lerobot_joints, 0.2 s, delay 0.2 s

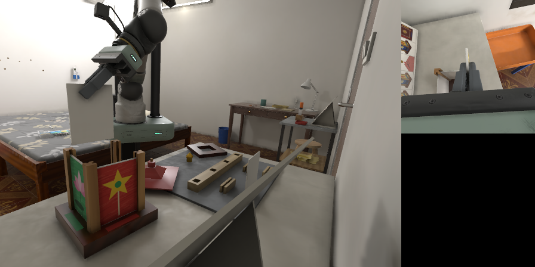R joints -14 28 -22 92 -42 47 -92, 640 -170 281, 28 -66 -70, -92 -39 1, 3. Torso joints 463. Base. Camera 1138 -149 320, -87 44 -25, 43 90 7
{"j1.pos": -13.8, "j2.pos": 28.2, "j3.pos": -22.2, "j4.pos": 91.9, "j5.pos": -42.5, "j6.pos": 47.1, "j7.pos": -91.7, "grip.pos": 3, "t1.pos": 463.1, "forward.pos": 0.0, "left.pos": 0.0, "turn_left.pos": 0.0}

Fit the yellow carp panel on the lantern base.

{"j1.pos": -15.4, "j2.pos": 29.0, "j3.pos": -24.4, "j4.pos": 92.5, "j5.pos": -41.6, "j6.pos": 45.8, "j7.pos": -91.6, "grip.pos": 0, "t1.pos": 463.4, "forward.pos": 0.0, "left.pos": 0.1, "turn_left.pos": 0.0}
